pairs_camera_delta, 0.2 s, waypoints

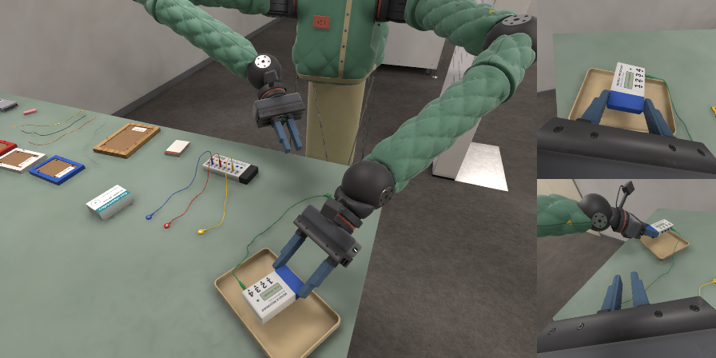R 53 -75 719, 31 90 -31, -94 24 -24, 17. L 41 171 560, -64 77 0, -59 -48 65, 59. Camera 1352, -3 -78 -62

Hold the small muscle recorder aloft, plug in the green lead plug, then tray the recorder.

R: position x=+0 y=+0 z=+0 | L: position x=+2 y=+16 z=+13 rotation rx=-0.1 ry=-0.2 rz=+0.3 grip=-14
